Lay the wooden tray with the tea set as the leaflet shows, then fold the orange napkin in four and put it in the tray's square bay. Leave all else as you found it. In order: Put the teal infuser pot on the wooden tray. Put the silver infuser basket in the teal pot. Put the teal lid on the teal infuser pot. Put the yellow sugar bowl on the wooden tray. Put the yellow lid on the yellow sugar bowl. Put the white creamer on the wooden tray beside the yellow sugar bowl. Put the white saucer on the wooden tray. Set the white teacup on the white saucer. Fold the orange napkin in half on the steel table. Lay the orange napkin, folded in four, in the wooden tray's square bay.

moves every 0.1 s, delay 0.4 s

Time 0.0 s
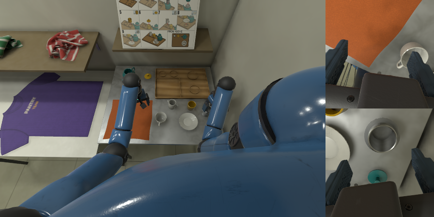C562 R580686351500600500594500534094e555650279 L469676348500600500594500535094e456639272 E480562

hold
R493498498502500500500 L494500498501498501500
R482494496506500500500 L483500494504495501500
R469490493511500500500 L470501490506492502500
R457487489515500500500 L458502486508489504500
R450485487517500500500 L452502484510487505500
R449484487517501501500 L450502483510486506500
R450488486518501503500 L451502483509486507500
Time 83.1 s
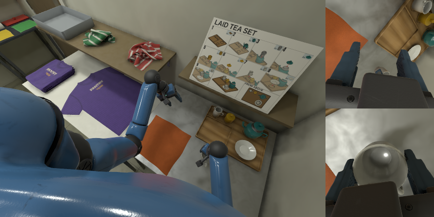C558 R571701298511599513573500432074e558651211 L523659363553585502585447504059e468646295 E519557

R531498507500481499500
R531498506500481500500
R532497506500481500500
R532497507500481499500
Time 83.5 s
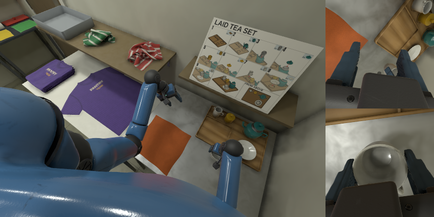C558 R585700301507599515589501455074e555652216 L523659363553585502585447504059e468646295 E519557

R531498506500482499500
R531498506500482500500
R531498506500481500500
R531497506500481499500
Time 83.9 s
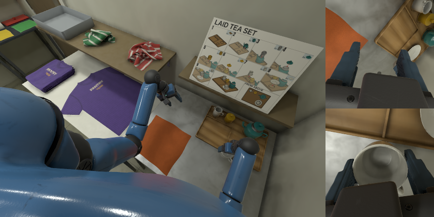C558 R599700304502599517598501482074e557653224 L523659363553585502585447504059e468646295 E519557

R531497506500482499500
R531497506500482500500
R531498506500481500500
R529499506500482499500
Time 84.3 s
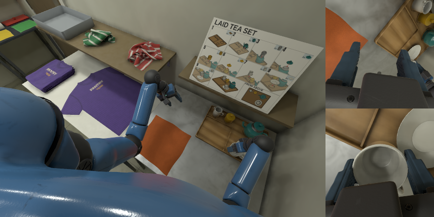C558 R613699307497599517599501511074e564652234 L523659363553585502585447504059e468646295 E519557

R526502505500485499500
R520508504500489499500
R513514502500492500500
R505514500
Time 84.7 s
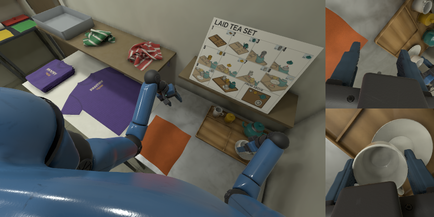C558 R627699309493598516592501538074e574650242 L523659363553585502585447504059e468646295 E519557

R502512500
R500511500500500499500
R499509500500500499519
R499505499500500500500
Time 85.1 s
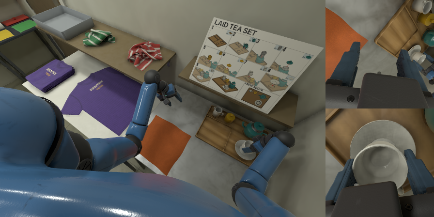C558 R634703311490598514585501552074e581647248 L523659363553585502585447504059e468646295 E519557

R500501499
hold
hold
R500500500
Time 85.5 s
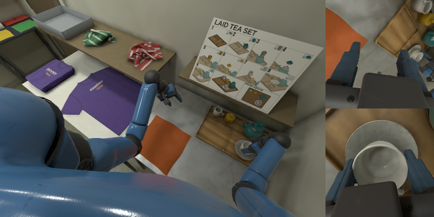C558 R634708311491599514585500552074e581647248 L523659363553585502585447504059e468646295 E519557

hold
hold
R500489499 L494506491501502502497
R500478499 L488514481502505504500
R493473500501500500500 L482521471502508506500
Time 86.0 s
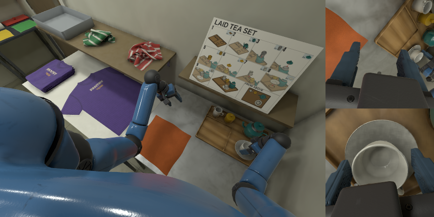C558 R634708311491599514585500552093e581647248 L523659363553585502585447504059e468646295 E519557

R483474503502499499500 L477526465503509508500
R469482510504499499500 L475528461504510509500
R457493516504500499496 L474528461505510509492
R451500518503503499500 L475529462505510509500
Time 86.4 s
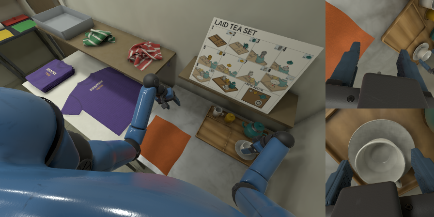C558 R634702311491599515585500552093e581647247 L520663357549587501587451498059e467647291 E519557

R451502518502507500491 L475529462505510508497
R451504518501511500500 L475529462505510508500
R452505518501513500490 L475528463505510508497
R451506518500514500500 L476528463506510508500
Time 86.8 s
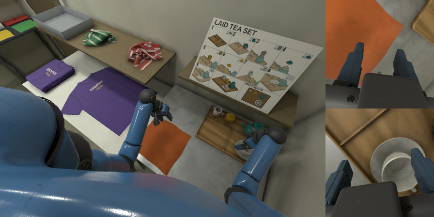C558 R619696316493598519585496552093e574650245 L509675341538593501591463482048e461652274 E519557

R452506518499516501493 L476528462507509508497
R452507517498517501500 L475528462507509507500
R452507517498517501494 L475528463507509506497
R451507518499517501500 L476528464507509506500
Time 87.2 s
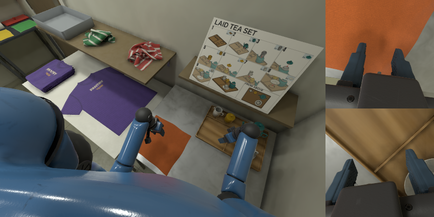C558 R598698324497598522593494537077e566651240 L498688325527596504591476466042e453652254 E519557

R452507518499518502493 L477527465507509506500
R452507517498518502500 L481522472506507505500
R452506517498518502493 L486515480504505503500
R452506518499518502500 L493508489
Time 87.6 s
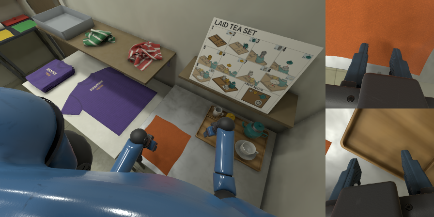C558 R577701332502598519599496512064e562651242 L487701308517598511587490451036e442646233 E519557

R452507518499518502494
R452507518499517502500 L500500500500500500500
R452507518499517502493
R452506517499518502500
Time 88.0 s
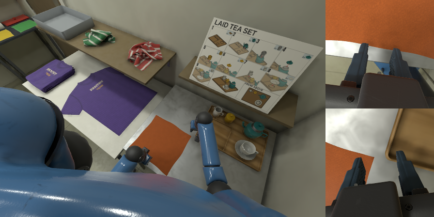C558 R555704339505599515599497485050e558650249 L479709297513598517582500443036e431638221 E519557

R453506516499517502497
R461504513499514502500
R472503510500510502500
R486501505500505501500
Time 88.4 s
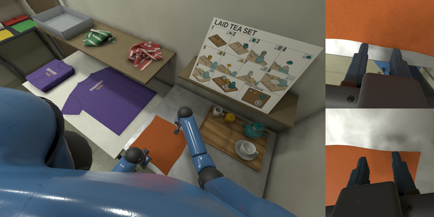C558 R534707347507599512591499459037e551646261 L479709297513598517582500442036e430637220 E519557

hold
hold
R501500499
hold
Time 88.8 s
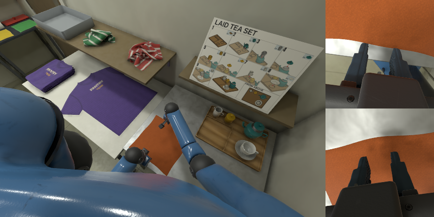C558 R519709352507599510582500443034e543639272 L479709297513598517582500442036e431637220 E519557

hold
R502508504 L504507504
R505516507 L507515508
R506520508499500501500 L508519509500499501500
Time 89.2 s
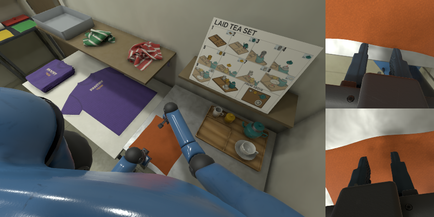C558 R519709352507599510582500443034e542638273 L479709297513598517582500442036e430638220 E519557

R506521508498500502500 L507520507498499502500
R503518504498500502500 L504516505498500502500
R501512501498500502495 L501512502498500501493
R500505500 L500506499
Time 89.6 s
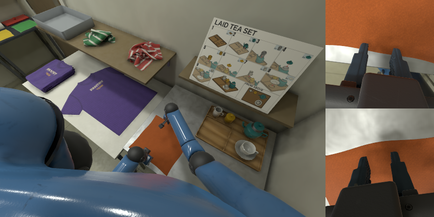C558 R520714354507599509582500443034e542637275 L481714299512598517582500443036e431639222 E519557

R500504498500500500490 L500504499500500500490
hold
R501504500500500499490 L499504500500500500490
R501504500501500499493 L499504500500500500490
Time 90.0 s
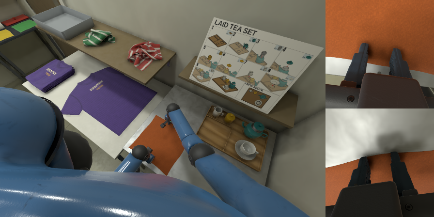C558 R521720356504600506582501443034e541633281 L483719301510598515582500443036e433642228 E519557

R500504500501500500490 L499504500500500500497
hold
R501504499500500500495 L499504500500500500495
hold
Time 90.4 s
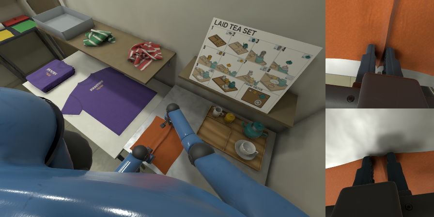C558 R521720357505600507582500443018e541632282 L483719301510598515582500443016e433642228 E519557

R501504500501500499497 L499504501500500500497
L499504501501500500500
hold
hold
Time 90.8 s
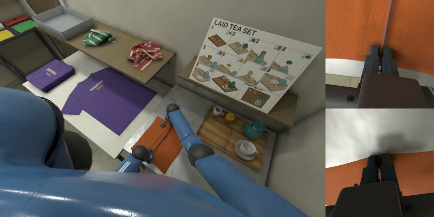C558 R521720357504600507582501443009e541633282 L483719301511598516582500443008e433642228 E519557

L499504500500500499500
R500504500501500499500
hold
L500504501501500500500
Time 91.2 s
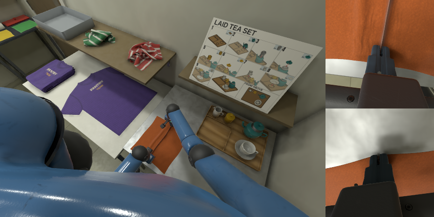C558 R521720357505600508582501443003e541633281 L483719301511598517582501443002e433642228 E519557

hold
hold
R501503500501500499500 L499503501
R501497500 L499497501
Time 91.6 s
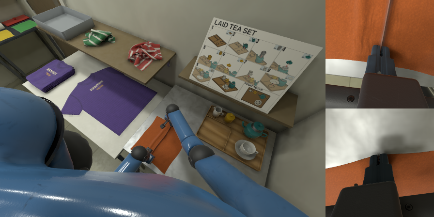C558 R521720357505599509582501443003e541634281 L483719301512598517582500443002e433642227 E519557

R500489501500500500495 L499489501
R499482502 L500482501
R500482500 L500481500
R500488499 L500489500
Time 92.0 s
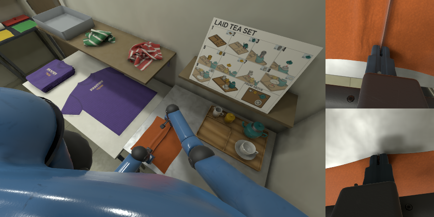C558 R521719356506599510582500443002e541634280 L483719301512598517582500443002e433642227 E519557

L500496500
hold
hold
hold
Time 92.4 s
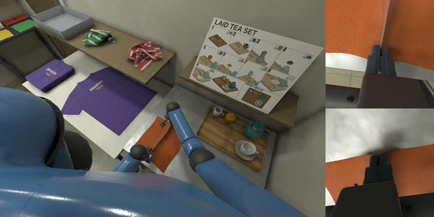C558 R521713356506599510582501443002e542636277 L483712301512598518582500443002e432641225 E519557

hold
hold
hold
hold
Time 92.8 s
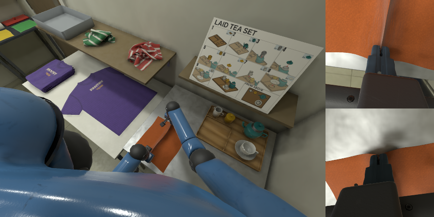C558 R521712356506599509582501443002e542636277 L483712301512598518582501443002e432641225 E519557

hold
L501500499
hold
R500500499
L500500500
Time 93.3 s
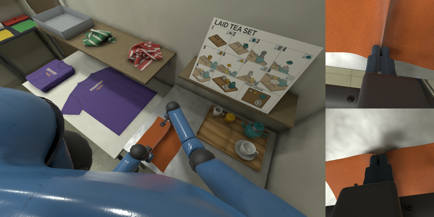C558 R521712357506599510582501443002e542636277 L483712301512598518582501443002e432641225 E519557

hold
hold
hold
R500489503501500501500 L500489503501499501500
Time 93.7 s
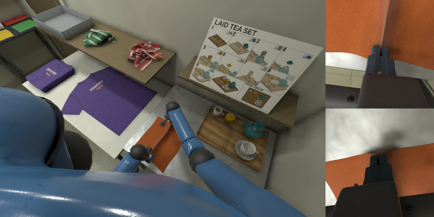C558 R521712356506599510582501443002e542636277 L483712301512598518582501443002e432641225 E519557

R500476506501499501500 L500476506
R500466510501499501500 L501465510502499502500
R499460515501499502500 L501459514502499503500
R499458521501498502500 L501458518502498503500
R498459525501498502500 L501460522502497503500
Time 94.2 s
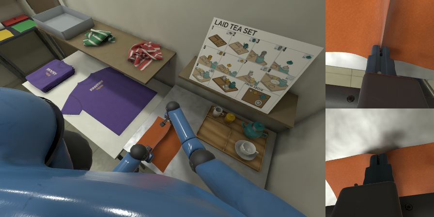C558 R521711357505599510582502443002e543636276 L483710301511598518583501444002e432641226 E519557

R497464530501497502500 L502465527501497503500
R498470534501497502500 L503470530501497502500
R504482531500497500500 L509483527500497501500
R510496524500498499500 L516496521499497499500
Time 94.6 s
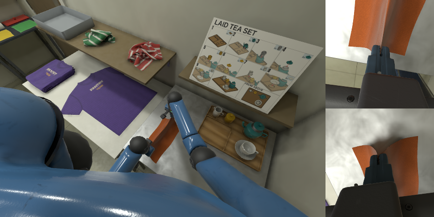C558 R521694364502599512583505445002e543634280 L483693307507597521584506445002e434643229 E519557

R515510508499499498500 L520510507499499498500
R519518494499499497500 L521519493499500497500
R521522487499500496500 L520522486499500497500
R521522486498501496500 L520522485498501497500
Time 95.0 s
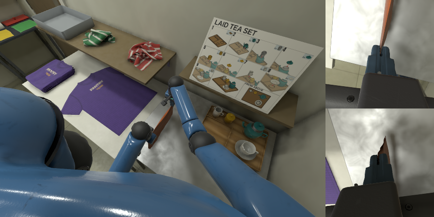C558 R521681377500599513585507449002e541623292 L485681319504597523586509449002e444649241 E519557

R521522487498501496500 L521522487498501496500
R521523488498500496500 L521522488498501496500
R521522488498500497500 L521522488498501496500
R522522487498500497500 L522521488498501496500
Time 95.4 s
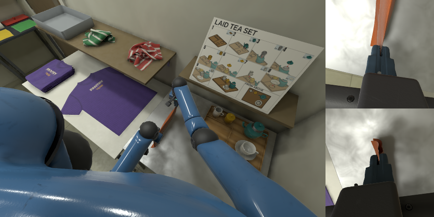C558 R528688377504599511586502449002e544623292 L494688319507598521587505450002e443650244 E519557

R522521487498501496500 L522520487498501496500
R522520486498501496500 L522520486498501496500
R522519486498500496500 L523520486498501496500
R523519486498500496500 L523519486497501496500
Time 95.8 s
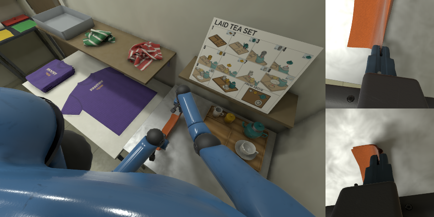C558 R538698371509599508586496449002e547627289 L503698313512598518586499449002e441650246 E519557

R523519487498501496500 L523519486497501496500
R523520487497501496500 L522519487498501496500
R521517488498500496500 L520517488498501496500
R517514490499500497520 L517514489498501497520
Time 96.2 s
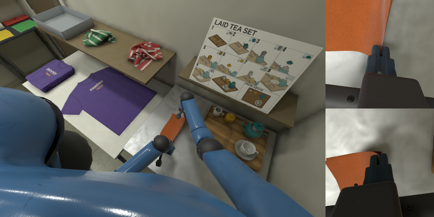C558 R547707365515599505585490448002e550631286 L513707307518597515585493448002e440650249 E519557

R509508493 L510508493499501498500
R503502497
hold
hold
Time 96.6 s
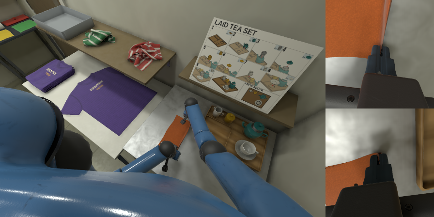C558 R557716359520598501584483448002e553633283 L523715302523597511584486447002e442651253 E519557

hold
hold
hold
R497489501 L497489501
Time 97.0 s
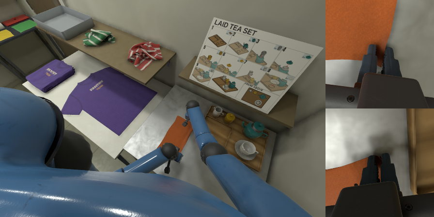C558 R560718358522598501583482448016e554634283 L526717300525596510583484447021e442651254 E519557

R494479503 L494478504
R492474502500498500500 L492473507500502500500
R492474500500495500503 L491474510501506500503
R493483495500490501500 L492484514502511501500
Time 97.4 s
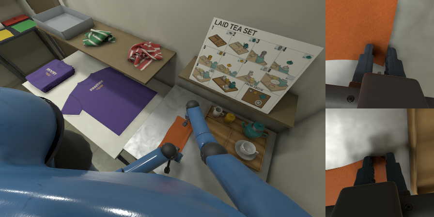C558 R560717358522598501583482448022e554634282 L525717300525596510583484447022e442651254 E519557

R494493490501485501500 L493494516502515501500
R496500487501483501500 L494500518502518500500
R496501487502482502505 L494502519503519500503
R495502488502482502500 L494502519503518500500
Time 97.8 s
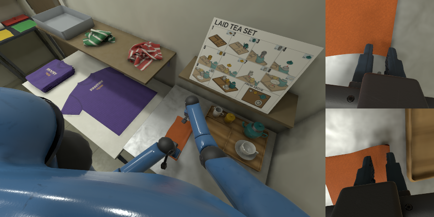C558 R557706359521598502586482453022e553636280 L522706304526596509579485441022e442651252 E519557

R495502487501483502500 L494502519503518500500
R495502487501483502500 L493502518503518500500
R495502487501482502503 L493502518503518500503
R495502486501482502500 L494501518503519500500
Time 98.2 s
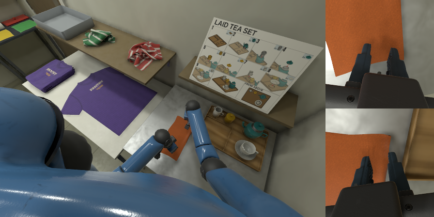C558 R554706353517598510596485476027e553642270 L519706312527596505561487422028e446651252 E519557

R495502486501482502500 L494501519503519499500
R495502486501482502500 L494502518502518499500
R495501487500483502503 L493502518502518499503
R494501486500483503500 L493502519503519499500
